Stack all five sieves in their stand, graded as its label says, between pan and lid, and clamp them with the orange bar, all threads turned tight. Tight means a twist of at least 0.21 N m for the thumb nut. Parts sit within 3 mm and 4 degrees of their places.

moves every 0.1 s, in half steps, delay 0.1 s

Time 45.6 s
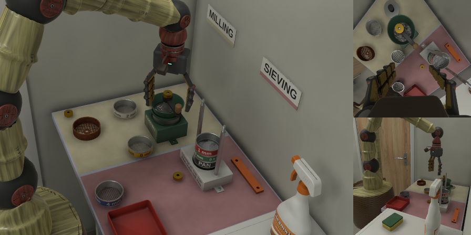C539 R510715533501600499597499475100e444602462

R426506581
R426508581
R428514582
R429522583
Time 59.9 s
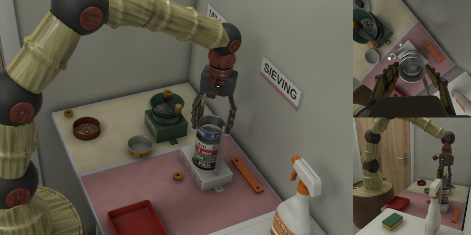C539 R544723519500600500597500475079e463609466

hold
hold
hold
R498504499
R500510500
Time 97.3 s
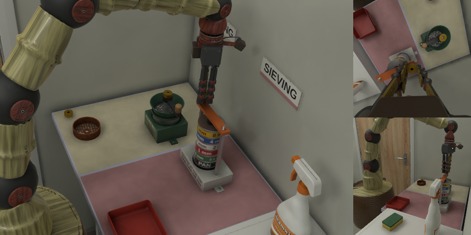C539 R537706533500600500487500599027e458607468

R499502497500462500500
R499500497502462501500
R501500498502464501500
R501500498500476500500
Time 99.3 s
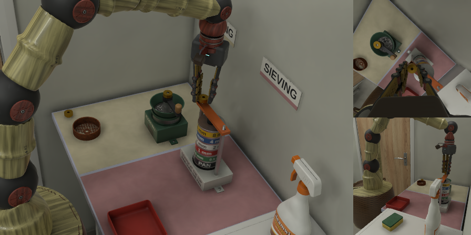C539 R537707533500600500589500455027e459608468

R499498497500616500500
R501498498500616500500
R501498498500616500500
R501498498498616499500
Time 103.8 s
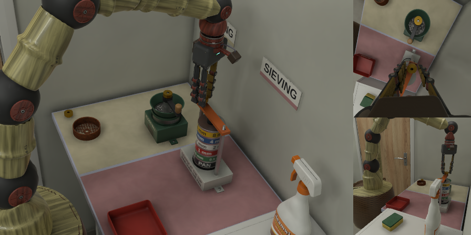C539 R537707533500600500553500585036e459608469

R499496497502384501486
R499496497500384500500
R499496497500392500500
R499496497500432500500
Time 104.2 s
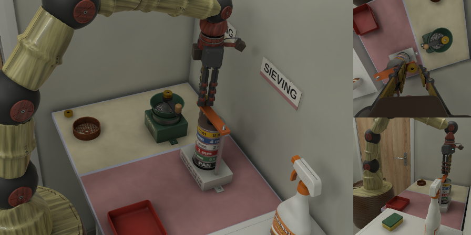C539 R537707533500600500473500596036e459608469

R499498497502474501500
hold
hold
hold
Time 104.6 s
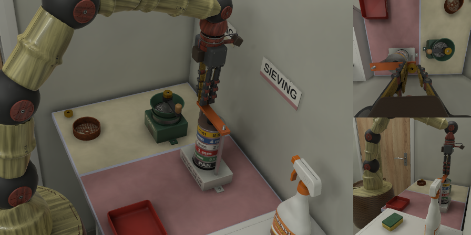C539 R537707533499600500454499589027e459608468

hold
R500498496501546498500
R500498496498594499500
R500498496498614499500
R500498496500616500500
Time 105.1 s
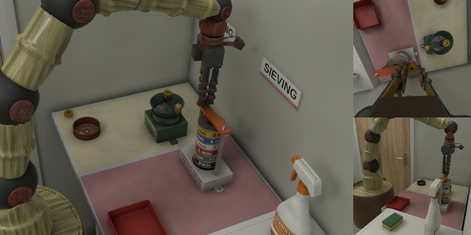C539 R537707533500600500484500599027e459608468

R497498497500616500500
R499498497500616500500
R499498497500616500500
R499498497500616500500
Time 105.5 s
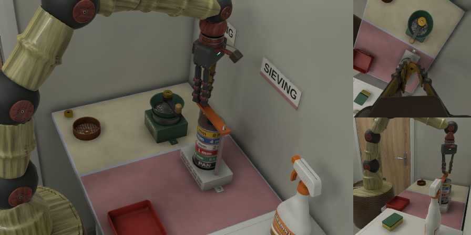C539 R537707533500600501563500578027e458608468

R499498497498616499500
R499498497500616500500
R499498497500616500500
R499498497500616500500
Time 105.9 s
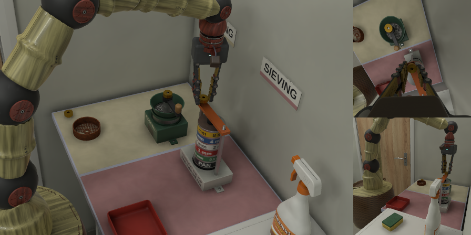C539 R537707533500600500600500505027e459608468

R499498497500614500500
R499498497500614500500
R501498498501616498500
R501498498501616498500
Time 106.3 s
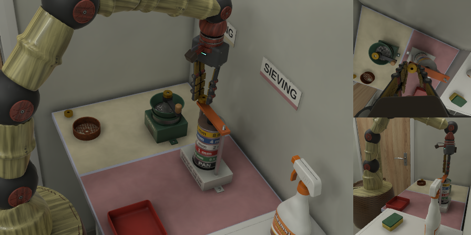C539 R537707533500600500571500430027e459608469

R501498498501616498500
R501498498500616500500
R501498498500616500500
R501498498500616500500
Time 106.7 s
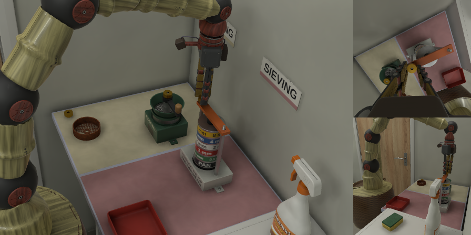C539 R536707533500600500495500400027e459608468

R501498498499616497500
R501498498499616497500
R502498496500616500500
R502498496500616500500
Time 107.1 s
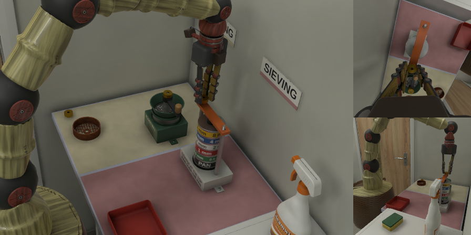C539 R536707533500600500423500437027e459608469

R502498496500616500500
R502498496499616497510
R500498496499616497509
R500496496498608499500
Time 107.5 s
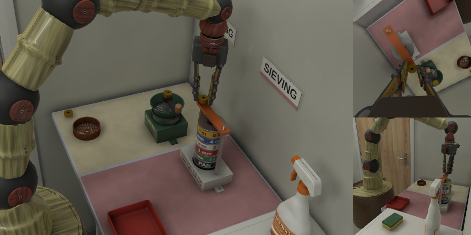C539 R536707533500600500401500515027e459608468

R500496496500570500500
hold
hold
hold
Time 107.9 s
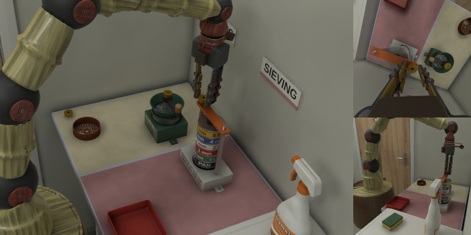C539 R537707533500600500422500562036e459608468

hold
R501498498500500500500
hold
hold
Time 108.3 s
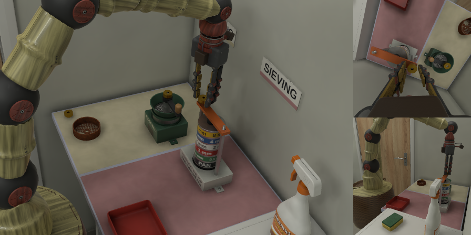C539 R537707533500600500422500562036e459608468

hold
R497496497500454500500
R497496497500408500500
R499496497500386500500
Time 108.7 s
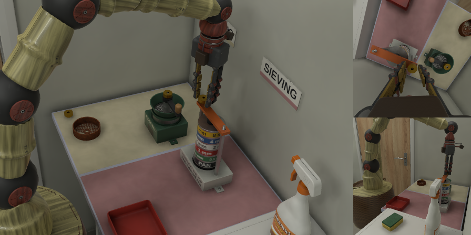C539 R537707533500600500415500553036e459608468

R500496496502384501500
R500496496502384501500
R500498496502384501500
R499498497500384500500
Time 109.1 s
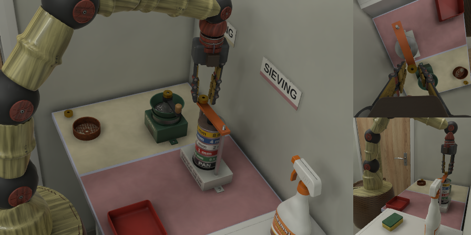C539 R537707533500600500404500473036e459608468

R499496497500384500500
R499496497500384500500
R499496497502384501500
R499498497502384501500
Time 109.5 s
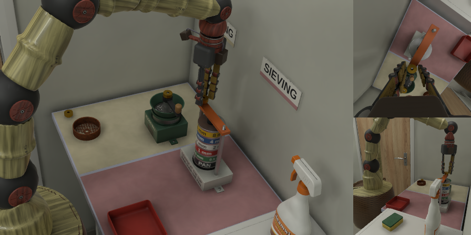C539 R537707533500600500456500410036e458608468

R499496497500386500500
R499496497500386500500
R499496497500384500500
R500498496500384500500
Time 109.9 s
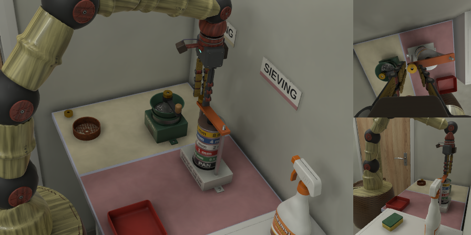C539 R536707533500600500537500407036e459608468

R500498496500384500500
R499496497502384501500
R499496497502384501500
R501496498500384500500
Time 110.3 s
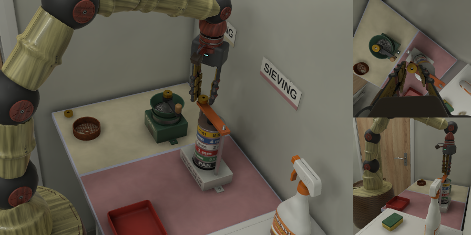C539 R537708533500600500594500465036e459608468

R499496497500384500500
R499496497500384500500
R499498497502386501500
R499498497502386501500
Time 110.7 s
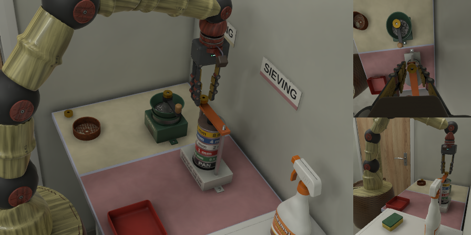C539 R537707533500600500588500547036e459608468

R499498497500384500500
R499496497500384500500
R499496497500384500486
R500496496502384501500
